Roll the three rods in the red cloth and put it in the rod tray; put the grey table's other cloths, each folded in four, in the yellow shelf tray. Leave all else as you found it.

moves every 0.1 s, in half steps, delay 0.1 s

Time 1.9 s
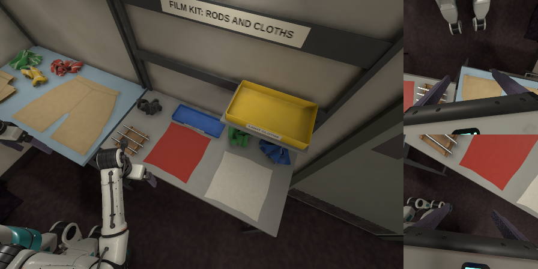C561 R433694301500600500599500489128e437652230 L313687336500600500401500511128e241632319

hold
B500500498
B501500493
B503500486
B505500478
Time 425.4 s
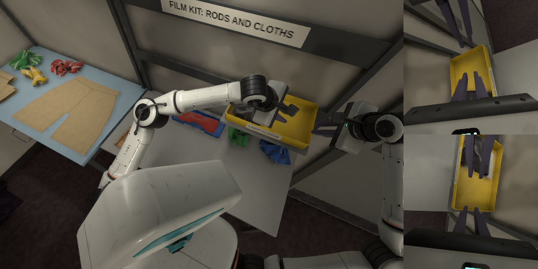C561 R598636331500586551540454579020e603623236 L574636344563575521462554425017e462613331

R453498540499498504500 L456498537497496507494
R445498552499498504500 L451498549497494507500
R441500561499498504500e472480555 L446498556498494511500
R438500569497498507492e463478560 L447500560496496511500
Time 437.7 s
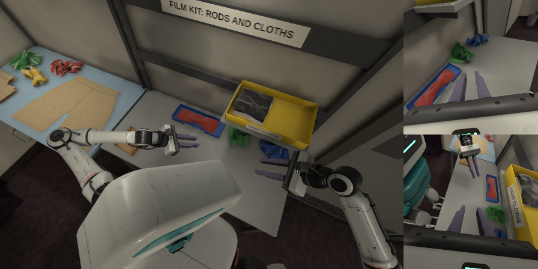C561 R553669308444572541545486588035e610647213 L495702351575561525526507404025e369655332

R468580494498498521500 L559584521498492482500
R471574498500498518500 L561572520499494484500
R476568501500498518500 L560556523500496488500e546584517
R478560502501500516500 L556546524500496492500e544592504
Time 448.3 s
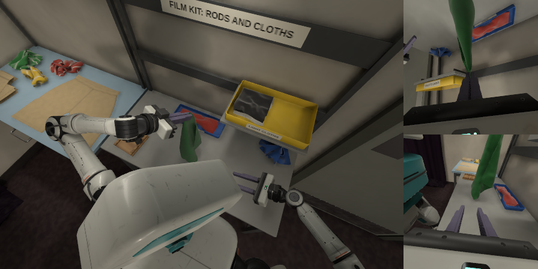C561 R534712310421542543548500588039e610661212 L488651356563556554435500576002e376639336

hold
hold
hold
hold
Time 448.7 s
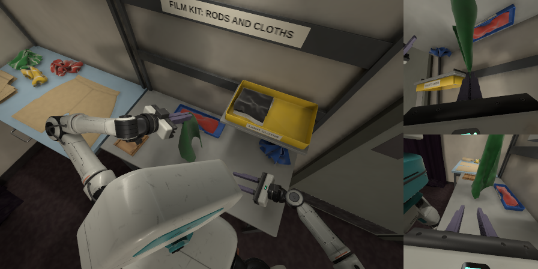C561 R534712310421542543548500588039e610661212 L488651356563556554435500576002e376639336

hold
hold
hold
hold
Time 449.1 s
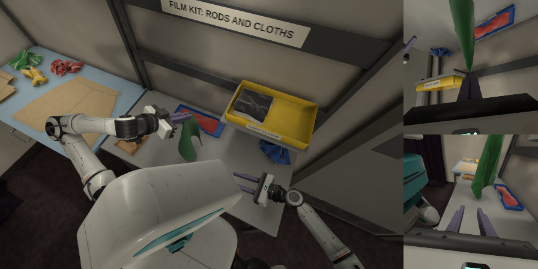C561 R534712310421542543548500588039e610661212 L488651356563556554435500576002e376639336

hold
hold
hold
hold
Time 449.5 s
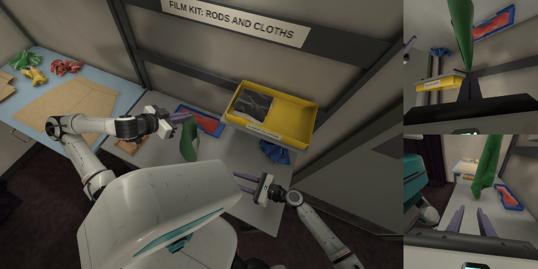C561 R534712310421542543548500588039e610661212 L488651356563556554435500576002e376639336

hold
hold
hold
hold
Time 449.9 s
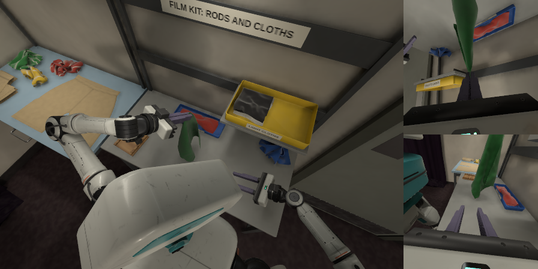C561 R534712310421542543548500588039e610661212 L488651356563556554435500576002e376639336

hold
hold
hold
hold
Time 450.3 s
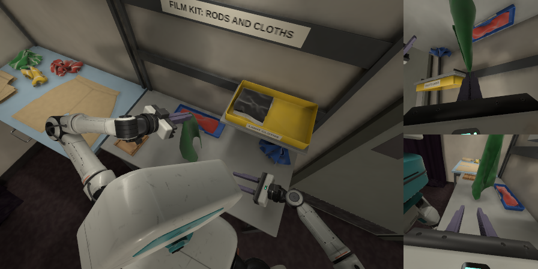C561 R534712310421542543548500588039e610661212 L488651356563556554435500576002e376639336

hold
hold
hold
hold
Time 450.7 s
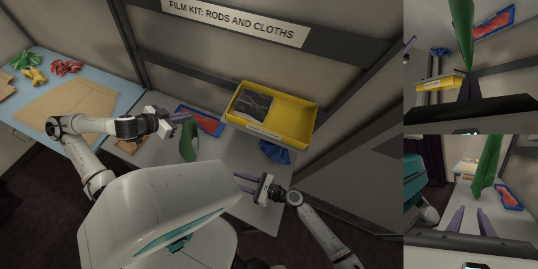C561 R534712310421542543548500588039e610661212 L488651356563556554435500576002e376639336

hold
hold
hold
hold
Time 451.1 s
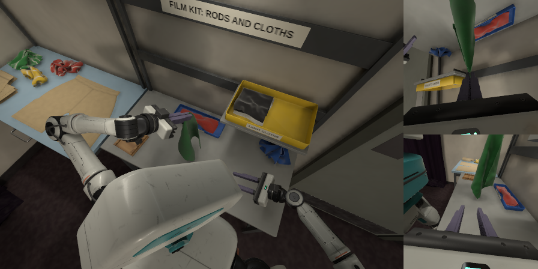C561 R534712310421542543548500588039e610661212 L488651356563556554435500576002e376639336

hold
hold
hold
hold
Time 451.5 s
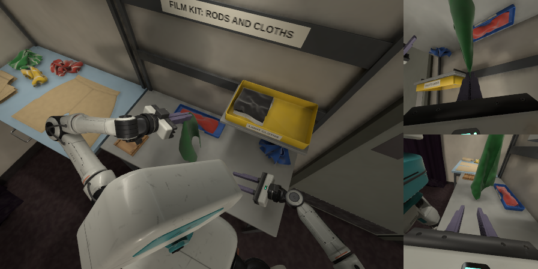C561 R534712310421542543548500588039e610661212 L488651356563556554435500576002e376639336

hold
hold
hold
hold
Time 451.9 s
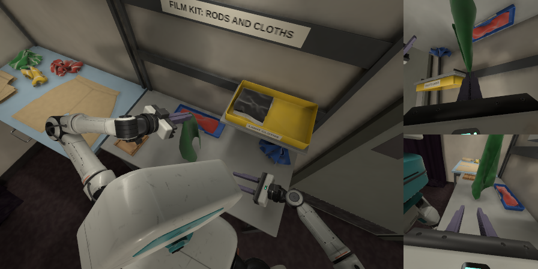C561 R534712310421542543548500588039e610661212 L488651356563556554435500576002e376639336

hold
hold
hold
hold
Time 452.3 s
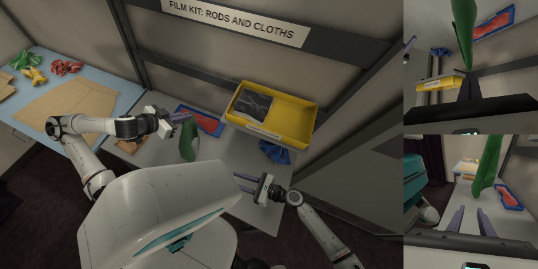C561 R534712310421542543548500588039e610661212 L488651356563556554435500576002e376639336

hold
hold
hold
hold
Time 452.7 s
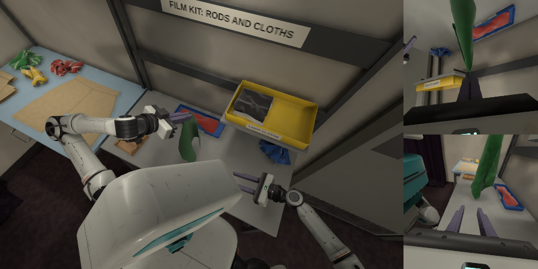C561 R534712310421542543548500588039e610661212 L488651356563556554435500576002e376639336

hold
hold
hold
hold
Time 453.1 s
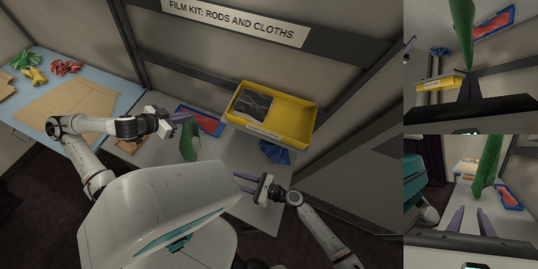C561 R534712310421542543548500588039e610661212 L488651356563556554435500576002e376639336

hold
hold
hold
hold
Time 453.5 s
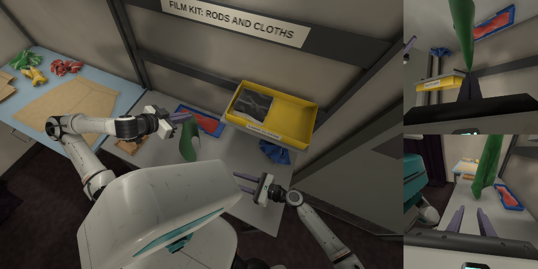C561 R534712310421542543548500588039e610661212 L488651356563556554435500576002e376639336

hold
hold
hold
hold
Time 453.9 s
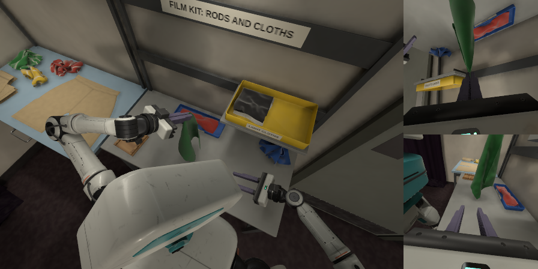C561 R534712310421542543548500588039e610661212 L488651356563556554435500576002e376639336

hold
hold
hold
hold
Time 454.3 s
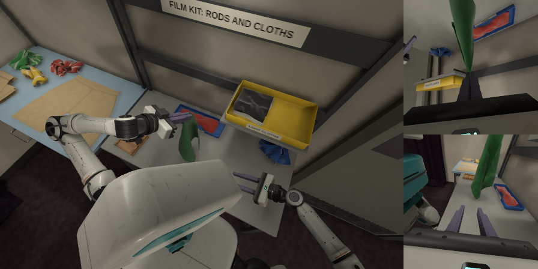C561 R534712310421542543548500588039e610661212 L488651356563556554435500576002e376639336

hold
hold
hold
hold
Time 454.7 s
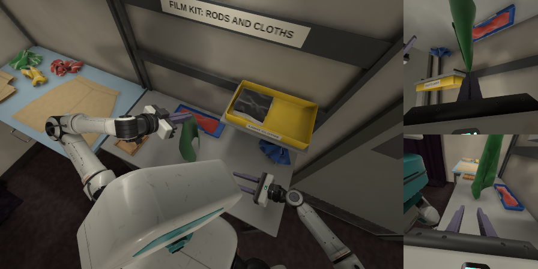C561 R534712310421542543548500588039e610661212 L488651356563556554435500576002e376639336

hold
hold
hold
hold
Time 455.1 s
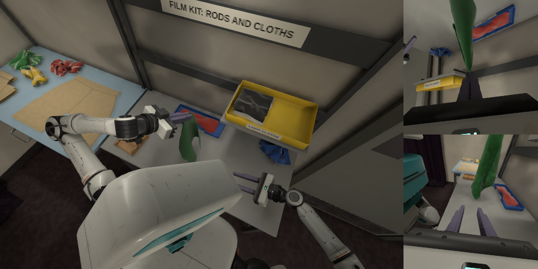C561 R534712310421542543548500588039e610661212 L488651356563556554435500576002e376639336

hold
R498500502
R495500505 L498500502500498502500
R493500507500502500500 L496502503500496502500
R492500510 L496500503500496500500
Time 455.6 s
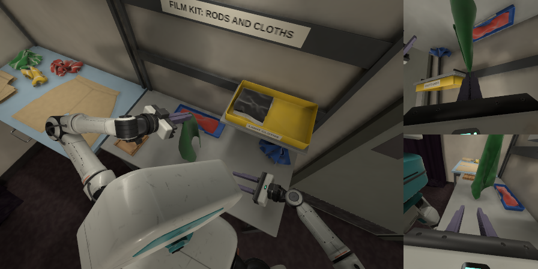C561 R534712311421542543548500588039e610661213 L488651357562556555434500575002e377639336

R488498513500502500500 L495500503500494500500
R485498519502504500500 L493500504500492500500
R482500522500504500500 L491500504498492500500
R478498525500504500500 L489500504498490500500
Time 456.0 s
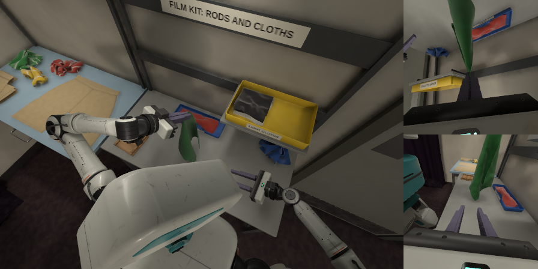C561 R531711314422542545550500587039e611662216 L486652357560556558431500572002e377638336

R474498532500506500500 L489500506500488500500
R471498536500506500500 L489500506500486502500
R467498541500506500500 L487500509498484502500
R466496544500508500500 L487500509498482500500
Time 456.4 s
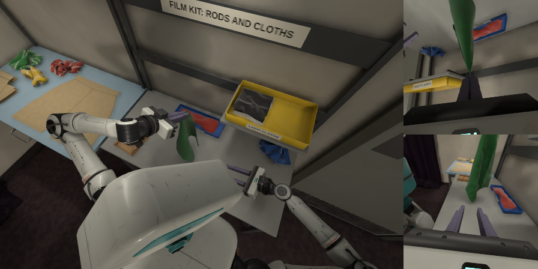C561 R525711320423542548553500585039e611662224 L484652358554557562425500566002e379636337

R462496546500508500500e498480562 L487500507498482500500
R460496547502508500500 L487500507498480502500
R461498549502510498500 L487500507500480502500
R463498548500510498500 L487500507500480502500
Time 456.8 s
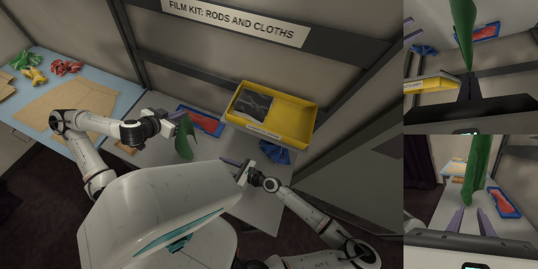C561 R517710330426542552557500582039e610659238 L481652360544558568416500555002e383632339

R462496546500508500500 L487502507498482500500
R464498544500508500500 L491502504498484500500
R467498541500508500500 L493504504500488500500
R471496536500506500500 L493508504500492500500
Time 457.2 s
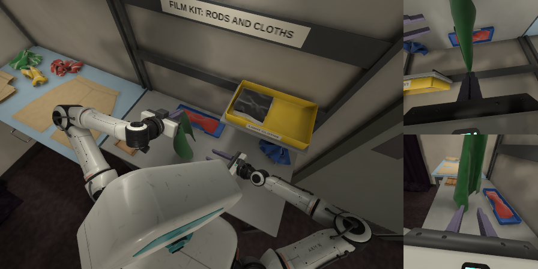C561 R509710341429542557563500578039e605650255 L479652361534559573410500543002e388629341

R474498534500506500500 L493512504500492500500
R477498529 L496512503500494500500
R482498524500504500500 L498510500500494500500
R485498517500504500500 L496510501
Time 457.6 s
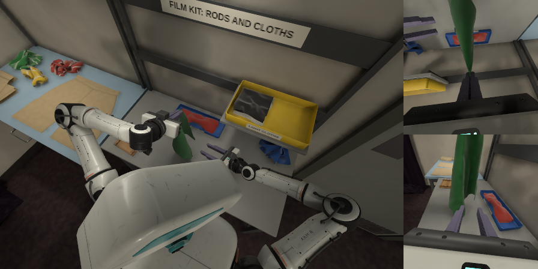C561 R503709348432542559566500576039e599644266 L477654362530559575407500537002e390629341

R489498515 L496508501500496500500
R490500512500502500500 L498506502
R494500509e490498512 L500504500500498502500
R495500505e493498507 L500504500
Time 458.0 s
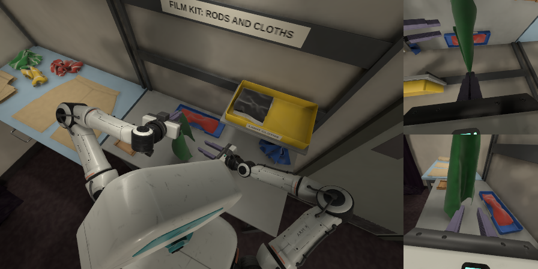C561 R500709352433542561567500574039e595641270 L477656362528559576406500534002e390629342

Re495500505 L500502500500498500500
Re496498503
Re500500500
R500500500
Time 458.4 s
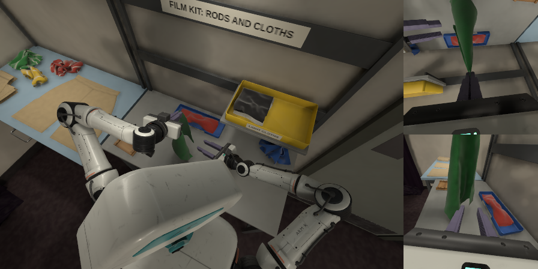C561 R499709352433542561567500574039e594640271 L477656362527559576406499533002e391628342

hold
hold
hold
hold
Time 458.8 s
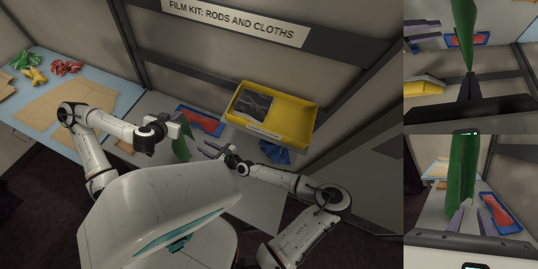C561 R499709352433542561567500574039e594641271 L477656362527559576406499533002e391628342

hold
hold
hold
hold
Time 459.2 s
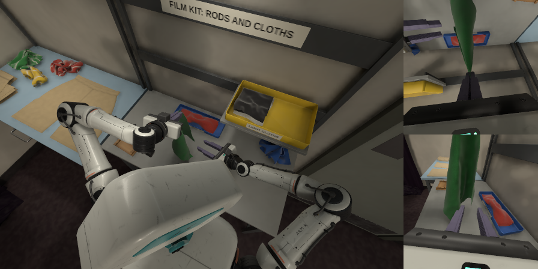C561 R499709352433542561567500574039e594641271 L477656362527559576406499533002e391628342

hold
hold
hold
hold
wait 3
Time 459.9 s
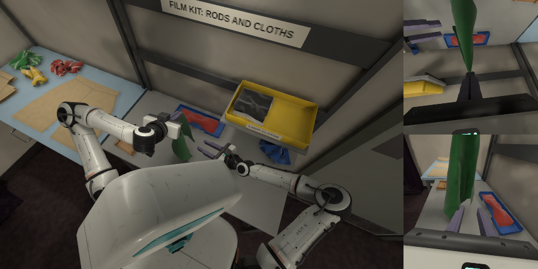C561 R499709352433542561567500574039e594641271 L477656362527559576406499533002e391628342

hold
hold
hold
hold
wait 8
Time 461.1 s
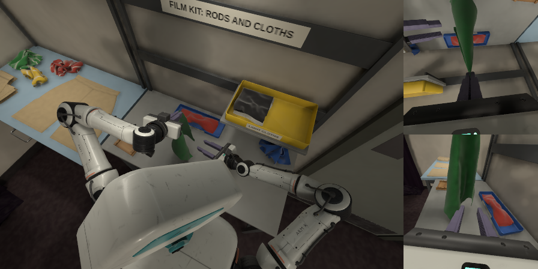C561 R499709352433542561567500574039e594641271 L477656362527559576406499533002e391628342

hold
hold
hold
R498502502e498500502
R495504505e495502507
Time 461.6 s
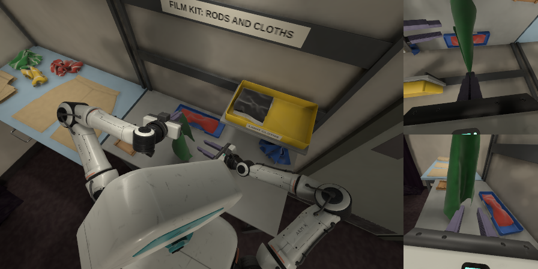C561 R499709352433542561567500574039e594641271 L477656362527559576406499533002e391628342

R489506508e492506512
R486508513e487504517
R483512518e484508522
R478516521500502500497e479508527
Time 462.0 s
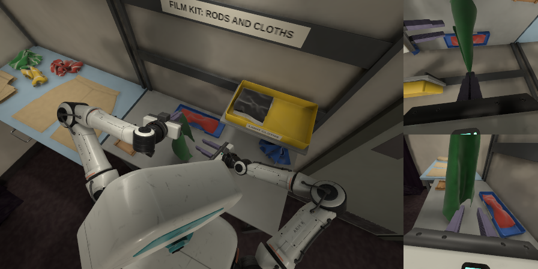C561 R497711355433542561567500574039e592642274 L477656362527559576406499533002e391628342

R474518525e474512532
R473520528e472514532
R474518525500500500496e475514527
R476516523e474514525
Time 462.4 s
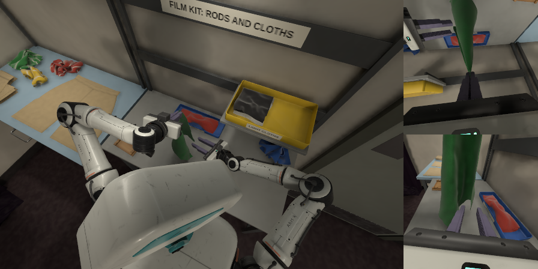C561 R491715360433542561568500574035e587645280 L477656362527559576406499533002e391628342

R481514518e478510521
R487510515e483510516
R492508510e493510507
R493504505
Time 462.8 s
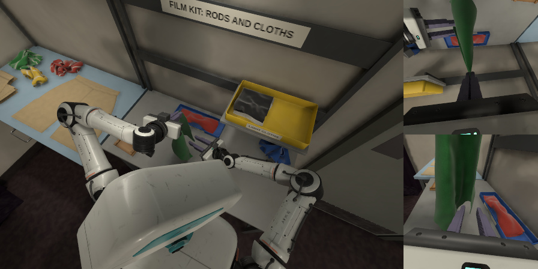C561 R487717364433542561568500574035e582647285 L477656362527559576406499533002e391628342

hold
hold
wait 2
R498500500500500500489
R498502500500500500479
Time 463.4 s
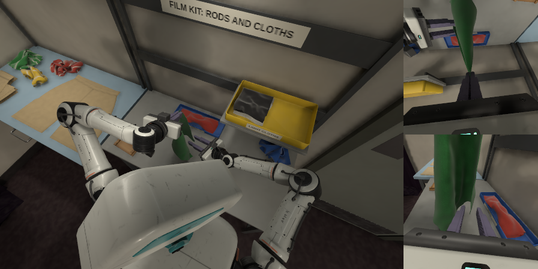C561 R486718365433542561568500574035e582648285 L477656362527559576406499533002e391628342

R496502501
R496502501
hold
hold
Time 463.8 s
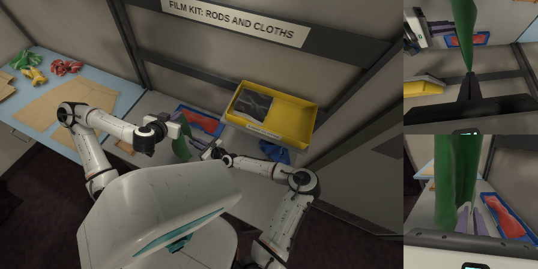C561 R486718365433542561568500574014e581648286 L477656362527559576406499533002e391628342

R500500500500500500486
hold
hold
hold
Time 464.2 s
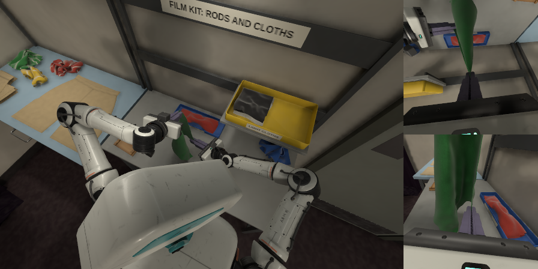C561 R486718365433542561568500574002e581648286 L477656362527559576406499533002e391628342

hold
R499500496500500498500 L496500499498500498500
R501500494499498496500 L493502497
R500498492497498496500 L491502496498500498500
R502500489497500496500 L491502496497500496500
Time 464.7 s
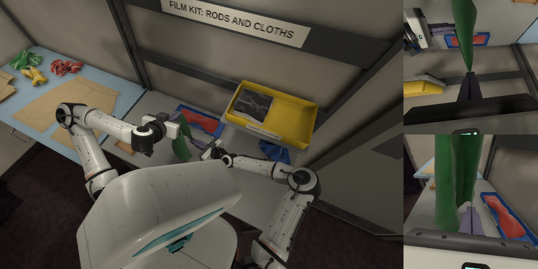C561 R486718364434544561567499574002e581647286 L476656362527560576406501533002e390629342

R502500489497500496500 L491502496495498497500
R500498490497498496500 L489502496495498497500
R502498487497498495500 L489500496495500497500
R501498485497498495500 L487502495495500495500
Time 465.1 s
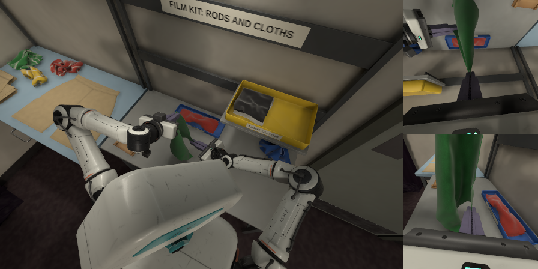C561 R486718362434547559567499575002e580642286 L473657361528561574406504533002e387630341

R501496485497498495500 L484504493493498495500
R501496484495498493500 L484504493493498495500
R502496481495498493500 L482504493491498494500
R502494479494498491500 L478504492491498494500
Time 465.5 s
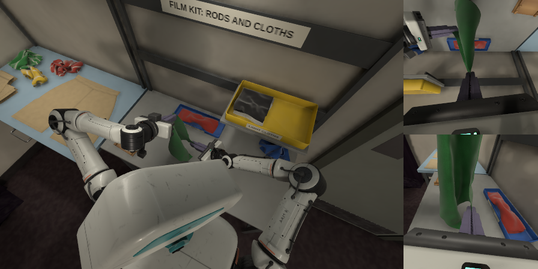C561 R486717358436552557566498575002e577636286 L470657360530564571406509532002e383632339

R502492477494496491500 L476506491490498492500
R502492477492496489500 L476506491488498492500
R503490475492496489500e470446492 L474506491488500492500
R503488475492496489500 L474504491488498490500
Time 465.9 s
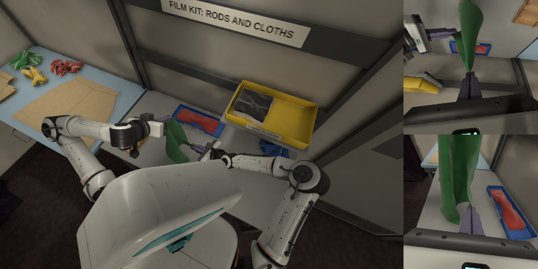C561 R487715353439559553564498577002e573626285 L465659358533567566406517529002e375637334

R503486475491496487500 L472504491485498489500
R503484475491496485500 L472506493485498489500
R503482475491496485500 L471508496485498489500
R503480475491496485500 L471508496485498489500
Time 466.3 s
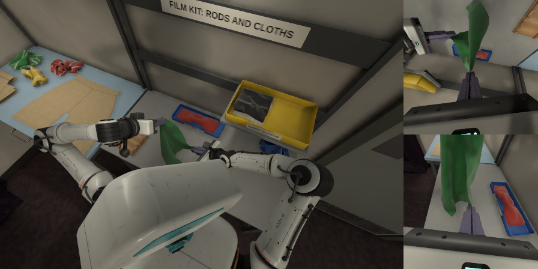C561 R488712348443568547561496579002e567615281 L459660356538571559408528526002e367643327

R504478477489494486500 L471506498484498489500
R504476481489494486500e496476478 L473506499484496489500
R507472484489496486500e504484481 L474508503484496489500
R508472488489496484500e509490484 L475508505483498487500
